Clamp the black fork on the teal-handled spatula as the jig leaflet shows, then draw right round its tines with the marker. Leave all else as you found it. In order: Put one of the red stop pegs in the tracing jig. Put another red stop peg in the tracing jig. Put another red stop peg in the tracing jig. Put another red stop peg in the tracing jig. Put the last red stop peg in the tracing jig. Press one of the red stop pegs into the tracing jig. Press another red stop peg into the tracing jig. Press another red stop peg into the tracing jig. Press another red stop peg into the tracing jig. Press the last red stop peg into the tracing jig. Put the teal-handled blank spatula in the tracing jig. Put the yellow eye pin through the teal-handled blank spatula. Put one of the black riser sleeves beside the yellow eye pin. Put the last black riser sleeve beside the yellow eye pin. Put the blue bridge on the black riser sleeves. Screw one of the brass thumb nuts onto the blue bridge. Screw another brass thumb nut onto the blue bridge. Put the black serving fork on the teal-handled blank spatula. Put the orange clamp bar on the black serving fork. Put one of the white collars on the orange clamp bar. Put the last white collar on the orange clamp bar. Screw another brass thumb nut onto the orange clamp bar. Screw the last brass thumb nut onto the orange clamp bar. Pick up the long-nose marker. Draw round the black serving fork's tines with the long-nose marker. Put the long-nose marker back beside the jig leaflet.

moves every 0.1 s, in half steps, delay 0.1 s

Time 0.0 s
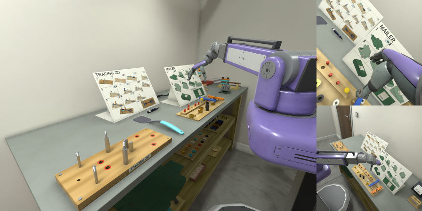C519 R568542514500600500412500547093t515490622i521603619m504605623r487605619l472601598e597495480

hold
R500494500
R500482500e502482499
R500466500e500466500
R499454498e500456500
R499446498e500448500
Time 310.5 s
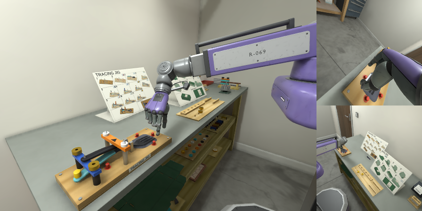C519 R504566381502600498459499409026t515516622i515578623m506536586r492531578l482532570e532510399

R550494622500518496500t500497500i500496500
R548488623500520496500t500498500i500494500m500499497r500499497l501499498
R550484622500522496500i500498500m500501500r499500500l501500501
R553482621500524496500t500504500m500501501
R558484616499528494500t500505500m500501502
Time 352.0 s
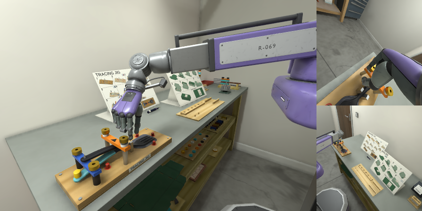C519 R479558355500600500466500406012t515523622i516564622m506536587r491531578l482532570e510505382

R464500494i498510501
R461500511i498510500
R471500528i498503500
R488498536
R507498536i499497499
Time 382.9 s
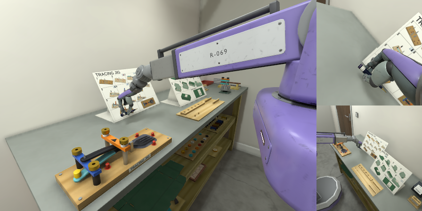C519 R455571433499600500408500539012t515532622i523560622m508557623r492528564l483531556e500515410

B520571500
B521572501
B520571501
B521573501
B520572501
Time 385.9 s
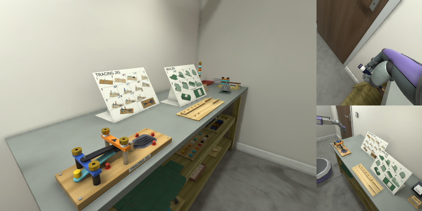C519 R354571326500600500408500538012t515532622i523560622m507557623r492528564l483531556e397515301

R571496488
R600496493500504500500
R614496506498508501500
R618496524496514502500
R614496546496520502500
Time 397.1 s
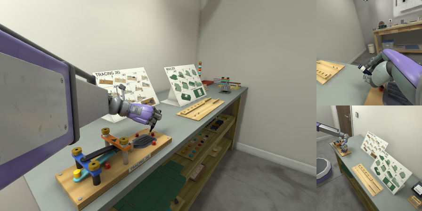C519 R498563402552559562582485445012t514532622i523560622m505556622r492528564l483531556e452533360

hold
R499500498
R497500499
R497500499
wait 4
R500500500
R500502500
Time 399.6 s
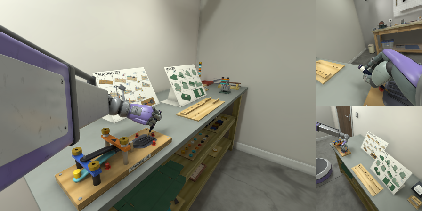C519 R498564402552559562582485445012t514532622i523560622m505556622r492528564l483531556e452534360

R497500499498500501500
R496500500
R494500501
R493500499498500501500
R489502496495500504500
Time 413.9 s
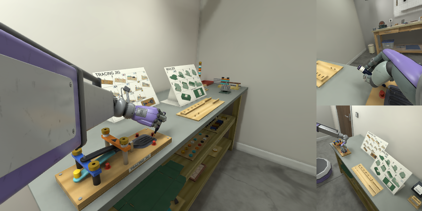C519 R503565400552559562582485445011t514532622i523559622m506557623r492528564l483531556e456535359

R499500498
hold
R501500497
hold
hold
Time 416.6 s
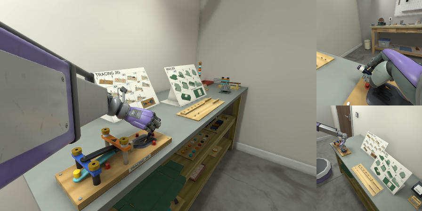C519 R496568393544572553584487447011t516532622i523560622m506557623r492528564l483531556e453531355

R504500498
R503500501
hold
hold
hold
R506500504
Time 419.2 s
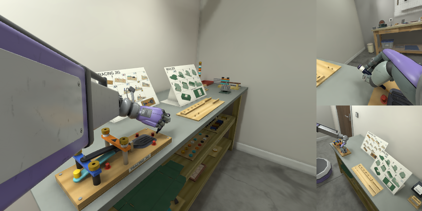C519 R507566400550562560582486445011t516532623i523559622m507556622r492528564l483531556e460534360

R498498495
R496496495
R498492496
R498490496
R498490496
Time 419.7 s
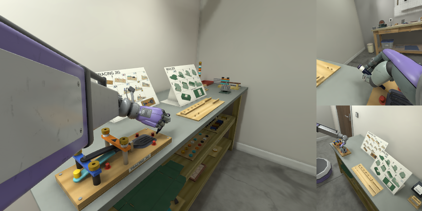C519 R507566399550562560583486445011t516532623i523559622m507556622r492528564l483531556e460534358

R499492498t498516494m498489495
hold
hold
hold
hold
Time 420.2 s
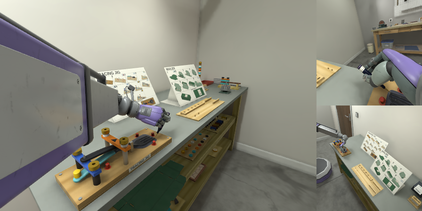C519 R507564399550562560583486445011t515532622i523559622m506556622r492528564l483531556e460533358

R504500494
R508502488
R507504490
R504506494
R502506499
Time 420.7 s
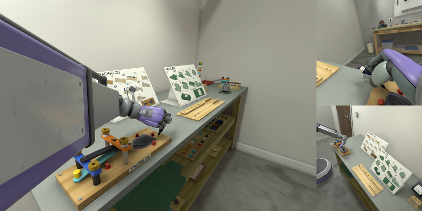C519 R508565398551562560583486445011t515532622i523559622m506556622r492528564l483531556e461533357

R503504503
R502502504
hold
R499500498
hold
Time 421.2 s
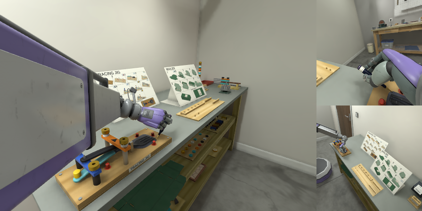C519 R508567398550562560583486445011t515532622i523559622m506556622r492528564l483531556e461535357

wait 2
R498498501
R496498500
R496498500
R494498501
R492498497
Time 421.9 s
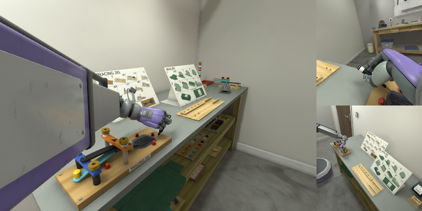C519 R508567399550562560583486445011t514532622i523559622m506556622r492528564l483531556e461535358

R490498493498500501500
R491500489497500503500
R491502491495500504500
R495502493
hold
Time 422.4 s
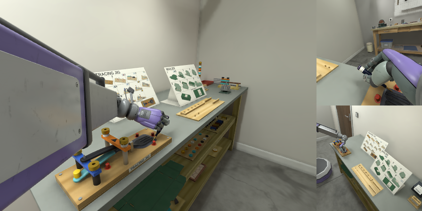C519 R505567397549565558583486446011t514532622i523559622m506556623r492528564l483531556e459534357

hold
hold
R497500493497500503500
R492502486494500507500
R488504483492500508500
R486504484492500506500
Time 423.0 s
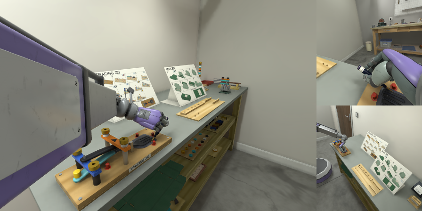C519 R504568395547568556583487446011t514532622i523559622m506556623r492528564l483531556e459533356

R486504482492500506500
R487502482
R488500483
R487500486
R486500489
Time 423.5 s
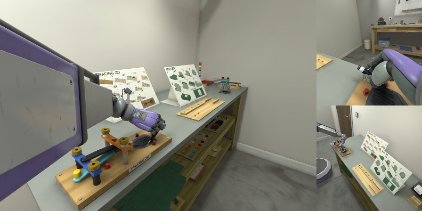C519 R501569391545572553584487447011t514532622i523559622m506556623r492528564l483531556e457532353

R489500490t501515495
R496498491
R501498493
R502496495
R500492496
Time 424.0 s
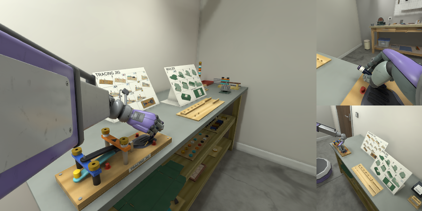C519 R499569389544572553584487447011t515532622i523559622m506556622r492528564l483531556e455532351

R499490498
R499490498
R499492498
hold
hold
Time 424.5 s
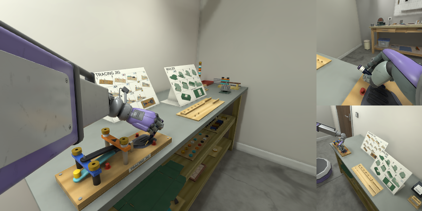C519 R499567388544572553584488447011t515532622i523559622m506556622r492528564l483531556e455530350

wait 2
R499486503503506492500
R495472509507510482500
R490470531513514470500
R486476548517518464500
R487484550514518468500
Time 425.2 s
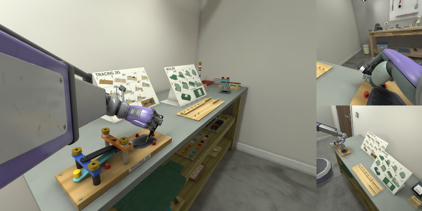C519 R498563391556563553578480441011t515532622i523559622m506556622r492528564l483531556e451532355

R490488542510514474500
R496492521506506484500
R498496505504502494500
R501498497
hold
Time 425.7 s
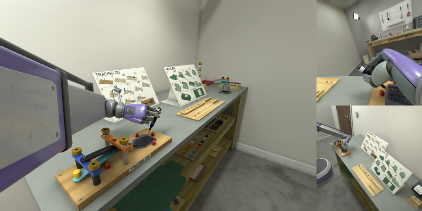C519 R497560400572546551567471431011t515532622i523559622m506556622r492528564l483531556e446540368

hold
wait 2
R498506501
R497512503
R499514503
R500510500
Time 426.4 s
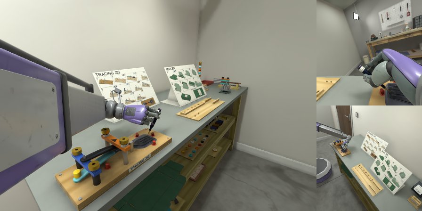C519 R497561400572546551567471431011t515532622i523559622m506556622r492528564l483531556e446541368

R503506501
R503502503
R503502501
hold
hold
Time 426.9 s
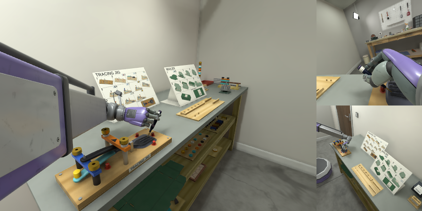C519 R497563401572546551567471431011t515532622i523559622m506556622r492528564l483531556e446543369

hold
hold
R507498501502498499500
R512498501503498497500
R510498502
R506496504
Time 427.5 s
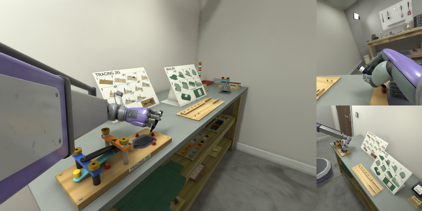C519 R499563402572545552567471432011t515532622i523559622m506556622r492528564l483531556e447544369

R505496502
R505498498
R506498493
R506498493
R506498493
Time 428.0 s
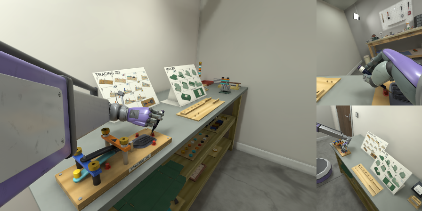C519 R500563402573545552567471432011t515532622i523559622m506556622r492528564l483531556e448544369

R506498493
R503498492
R499498494t499516494
R498498495
R496498495
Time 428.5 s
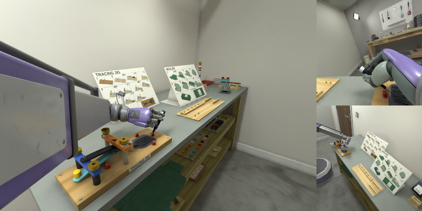C519 R501563400573545552567471432011t515532622i523559622m506556622r492528564l483531556e449543368

R496496495
R496494495
R498490496
R499490498
R499492498
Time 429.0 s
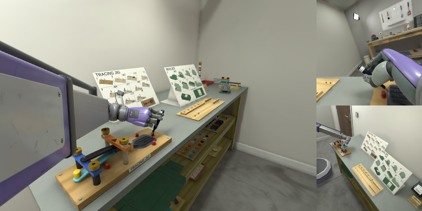C519 R500562400573545552567471432011t515532622i523559622m506556622r492528564l483531556e449543367

hold
hold
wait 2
R499494487492500508500
R496492476484500514500
R492498466482502514500
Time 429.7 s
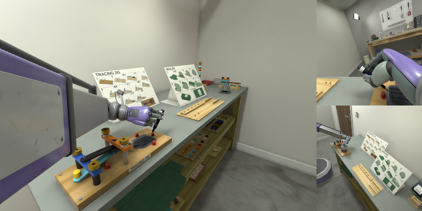C519 R500561399572547551568471432011t515532622i523559622m506556622r492528564l483531556e449541366

R492508466484502514500
R495506478491500509500
hold
R499500498
hold
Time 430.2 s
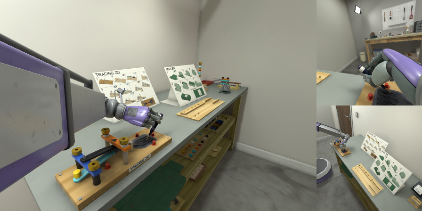C519 R498563392567559545570470435011t515532622i523559622m506556622r492528564l483531556e448536362

hold
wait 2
R499504498
R499508498
R499510498
R499508498
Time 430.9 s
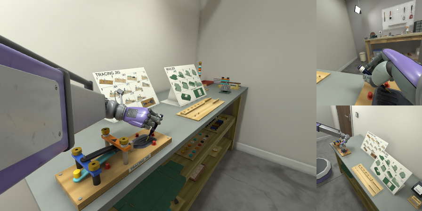C519 R498564392567559545570470435011t515532622i523559622m506556622r492528564l483531556e448537362

R500506500
R503504503
R505502502
hold
hold
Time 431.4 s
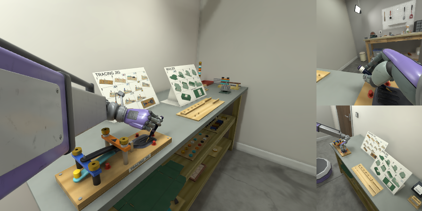C519 R499566393567559545570470435011t515532622i523559622m506556622r492528564l483531556e449539362

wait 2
R496500500
R491500500
R490500498
R492498497
R493498494
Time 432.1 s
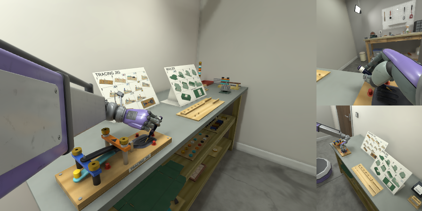C519 R498566393567559545570470435011t514532622i523559622m506556623r492528564l483531556e448539363

R495498493
R497500493
R500500491
R504498489
R507498490
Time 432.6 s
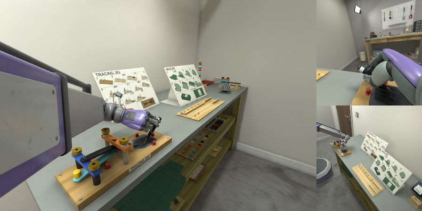C519 R497566392567559545570470435011t514532622i523559622m506556623r492528564l483531556e447539361

R507498495
R505498498
R504498500
R503500501
R503500501
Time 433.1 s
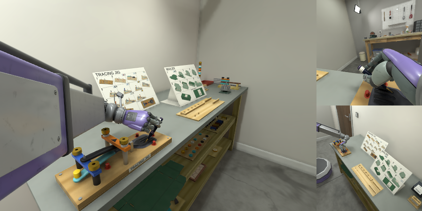C519 R498566391567559545570470435011t514532622i523559622m506556623r492528564l483531556e448539360

hold
hold
hold
R503498503
R508498508
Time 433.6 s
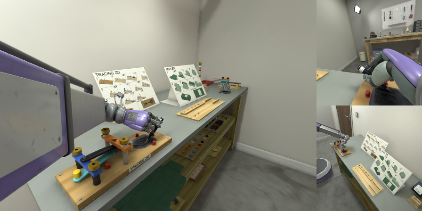C519 R498566391567559545570470435011t514532622i523559622m506556623r492528564l483531556e448540360

R509498511
R512496512502500499500
R513496514503500497500
R513496514505500496500
R515496513505500496500
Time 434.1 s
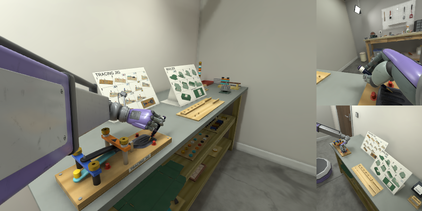C519 R501566395568558546569470434011t514532622i523559622m506556623r492528564l483531556e451540364

R515496513505500496500
R513496514
R510496513504500498500
R509496511
R509498509
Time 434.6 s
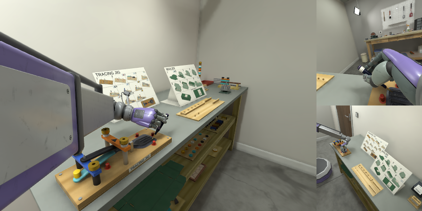C519 R505565399569554548569471433011t514532622i523559622m506556623r492528564l483531556e453541367

R507498506
R506498504
R506498499
hold
R504500494
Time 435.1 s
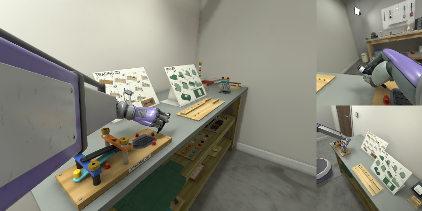C519 R507565400569554548569471433011t514532622i523559622m506556623r492528564l483531556e455541369

R506500493
R506498493
R504498494
R502498495
R499498494
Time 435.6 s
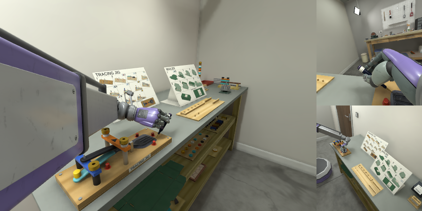C519 R508565399569554548569471433011t515532622i523559622m506556623r492528564l483531556e456541368

R498498495
R496498495
R496494495
R498492495
R498490496
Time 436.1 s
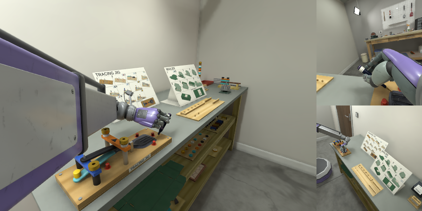C519 R507565398569554548569471433011t514532622i523559622m506556623r492528564l483531556e456541367

R499490498
R499492498
hold
hold
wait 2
R498498496501506497500
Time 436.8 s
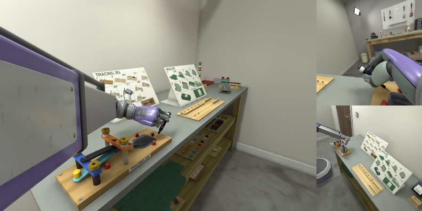C519 R507563398569554548569471433011t514532622i523559622m506556623r492528564l483531556e455539366

R498498495501512497500
R498502496500510500500
R501504497
R502504499
R503504501
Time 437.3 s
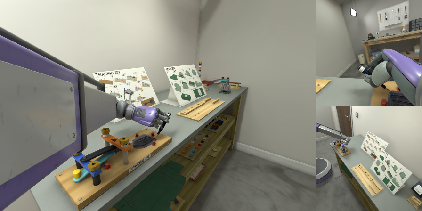C519 R507564397572554544564471429011t514532622i523559622m506556623r492528564l483531556e455540369

R503502501
R503500501
hold
hold
hold
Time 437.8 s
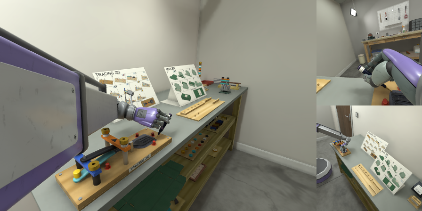C519 R508565397572554543564471429011t514532622i523559622m506556623r492528564l483531556e456541369

R498498496
R496498495
R494500496
R495500498
R492498497
R490498493
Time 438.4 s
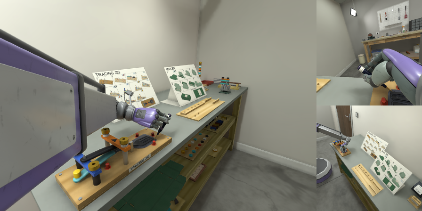C519 R507565397572554544564471429011t514532622i523559622m506556623r492528564l483531556e455541369

R489500490499500503500
R490500487
hold
hold
R499500498
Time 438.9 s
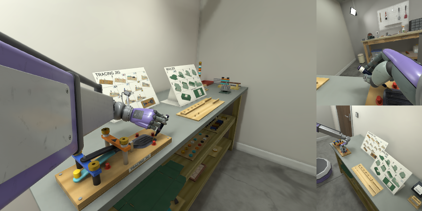C519 R505565395572555543565471430011t514532622i523559622m506557623r492528564l483531556e453541367

hold
hold
hold
R496498491496502502500
R491500484495502504500
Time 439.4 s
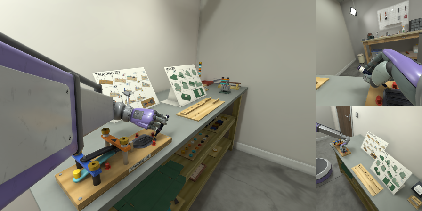C519 R504565395572555543565471430011t514532622i523559622m506557623r492528564l483531556e453541367

R487500482495500504500
R486500482495500504500
R486500482
R486500482498500501500
R486500482
